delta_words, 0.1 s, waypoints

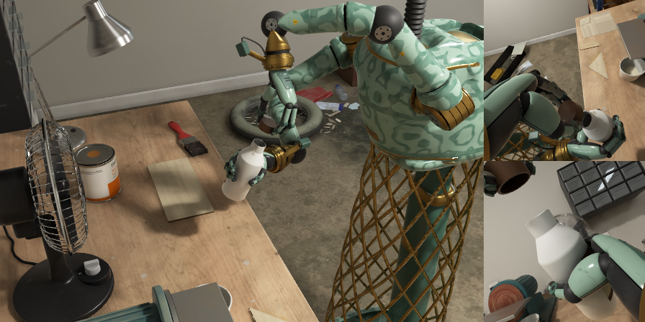R -11 685 979, -25 9 -97, -90 -40 19, 26, tips 12 18 102, 17 60 103, 2 55 104. L 45 569 1005, -43 90 -3, -70 -31 64, 28, tips 12 -18 104, 18 -59 105, 4 -59 105. Camera 881, -1 55 84, 100 2 0

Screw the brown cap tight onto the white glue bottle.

R left 1 near 2 tipaway 0 close 14t504531490i500484497m501485492 L left 11 down 20 tipaway 8 ccw 17 close 14t501483496i500510498m500505498
